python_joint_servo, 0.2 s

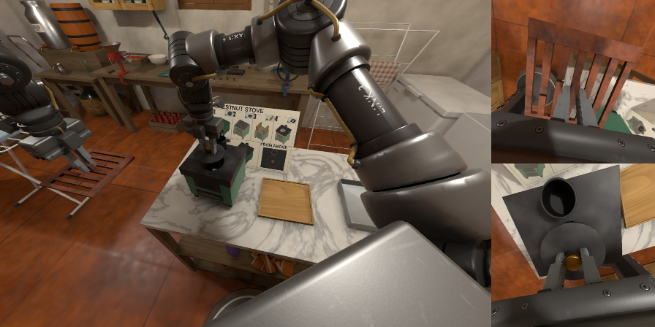R joints 118 5 -118 82 -69 32 27, 570 -77 258, 0 0 -100, -65 -76 0, 25. L joints 124 22 -127 82 -73 34 19, 593 266 292, 0 0 -100, 82 -58 0, 12. Torso joints 774. Base. Head -22 46. Camera 126 -28 631, 64 -27 -72, -38 -92 0
right.servo_j([2.066, 0.079, -2.054, 1.425, -1.208, 0.554, 0.465])
right.gripper.move(0.025)
left.servo_j([2.170, 0.392, -2.213, 1.438, -1.267, 0.595, 0.340])
left.gripper.move(0.012)
torso.move(0.774)
base.move(0.000, 0.000, 0.000)
head.move(-0.393, 0.801)

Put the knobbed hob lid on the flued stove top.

right.servo_j([2.030, 0.086, -2.054, 1.449, -1.186, 0.505, 0.490])
right.gripper.move(0.000)
left.servo_j([2.178, 0.396, -2.209, 1.449, -1.271, 0.595, 0.344])
left.gripper.move(0.000)
base.move(0.000, 0.000, -0.001)
head.move(-0.391, 0.800)
